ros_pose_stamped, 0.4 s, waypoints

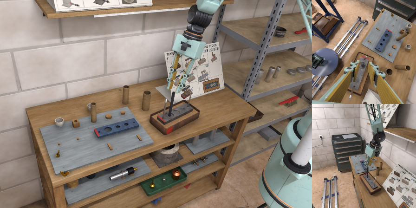R 595 288 232, -11 29 -95, 92 40 1, 35. Camera -273 1015 947, 65 -47 -59, -51 -85 11
pose: {position: {x: 0.5952, y: 0.2883, z: 0.2319}, orientation: {x: -0.540, y: -0.827, z: -0.091, w: 0.126}}
gripper: {position: 0.0346}

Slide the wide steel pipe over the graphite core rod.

pose: {position: {x: 0.6342, y: 0.3336, z: 0.2366}, orientation: {x: -0.636, y: -0.750, z: -0.119, w: 0.134}}
gripper: {position: 0.0665}
